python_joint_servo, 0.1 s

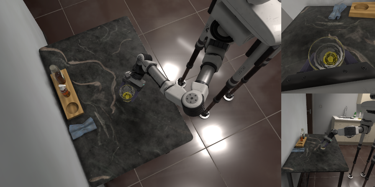R joints -37 98 110 130 139 94 -121, 720 -84 800, 69 29 -67, 38 -92 -1, 76. Torso joints 559. Base. Camera 926 329 2102, -20 -27 -94, -84 55 2
arm.servo_j([-0.647, 1.705, 1.911, 2.264, 2.427, 1.643, -2.109])
arm.gripper.move(0.076)
torso.move(0.559)
base.move(0.000, 0.000, 0.000)

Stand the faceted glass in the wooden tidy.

arm.servo_j([-0.663, 1.726, 1.881, 2.275, 2.406, 1.632, -2.082])
arm.gripper.move(0.066)
